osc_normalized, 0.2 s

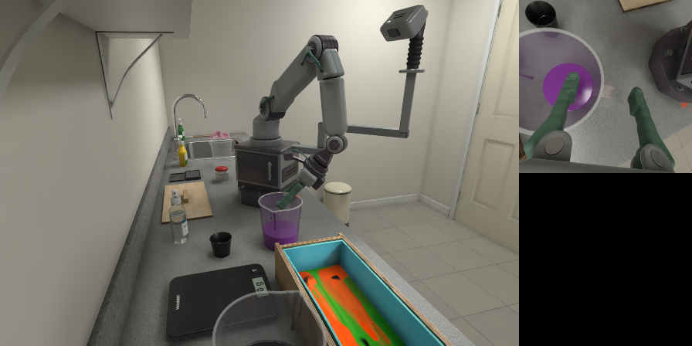R 212 192 115, 12 -60 -79, -98 -21 0, 80. Camera 916 538 459, -80 -50 -32, -52 85 -2

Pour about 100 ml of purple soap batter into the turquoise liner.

[0.005, -0.001, -0.002, 0.000, 0.000, 0.000, -0.60]
